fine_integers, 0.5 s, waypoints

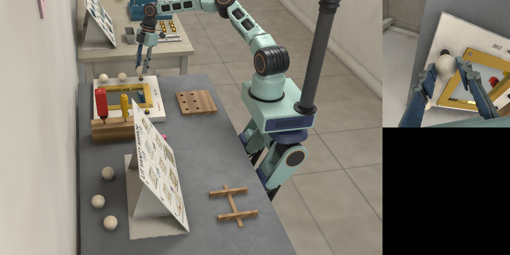R 490 -454 95, 22 15 -96, -56 83 0, 41. Base. Camera 681 1396 1109, -19 -78 -59, -98 21 3
49019,-45436,9457,-8383,27527,1150,4094,0,0,0

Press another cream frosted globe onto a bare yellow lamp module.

49108,-45300,8229,-8518,27480,1158,3120,-4,-37,0
